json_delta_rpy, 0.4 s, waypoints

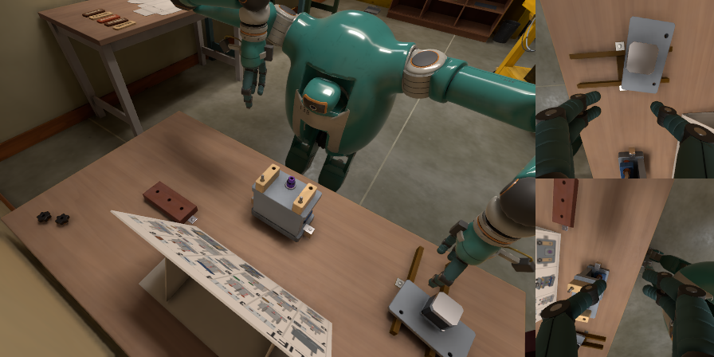R 365 -110 299, 0 0 -100, -94 -33 0, 50, tips 0 -34 145, 12 33 147, -12 33 147. L 460 460 161, 0 0 -100, 99 -13 0, 69, tips 0 45 145, 12 -41 146, -12 -41 146. Base. Camera 870 254 682, -57 -33 -75, -56 83 6

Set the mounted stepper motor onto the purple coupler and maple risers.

{"right": {"position": {"x": -43.3, "y": -100.2, "z": 32.5}, "rotation": {"roll": -0.1, "pitch": 0.3, "yaw": -27.6}, "thumb": {"thumb_x": 0.0, "thumb_y": -0.3, "thumb_z": 0.0}, "index": {"index_x": 0.0, "index_y": 0.1, "index_z": -0.1}, "middle": {"middle_x": 0.0, "middle_y": 0.1, "middle_z": -0.1}}, "left": {"position": {"x": 37.3, "y": 61.0, "z": -44.1}, "rotation": {"roll": 0.3, "pitch": -0.6, "yaw": -5.3}, "thumb": {"thumb_x": 0.0, "thumb_y": -1.6, "thumb_z": 0.0}, "index": {"index_x": 0.0, "index_y": -1.0, "index_z": 0.1}, "middle": {"middle_x": 0.0, "middle_y": -0.9, "middle_z": 0.1}}, "base": {"forward": 0.3, "left": -0.2, "turn_left": 0.0}}
